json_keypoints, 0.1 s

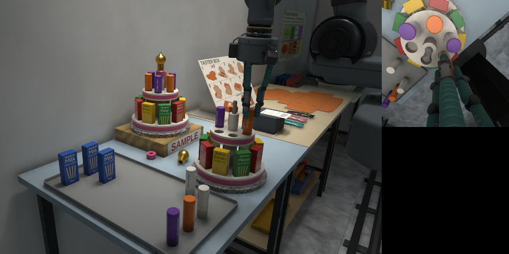R 419 -23 210, 1 -1 -100, -3 -100 1, 25. Base. Camera 113 723 447, 52 -78 -34, -82 -57 4
{"arm": {"points": [417.5, -21.8, 330.0, 419.3, -0.7, 209.8, 417.8, -45.2, 210.2]}, "base": [0.0, 0.0, 0.000]}

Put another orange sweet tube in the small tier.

{"arm": {"points": [418.1, -21.2, 324.0, 420.0, -1.9, 203.8, 418.6, -42.7, 204.2]}, "base": [0.0, -0.1, 0.000]}
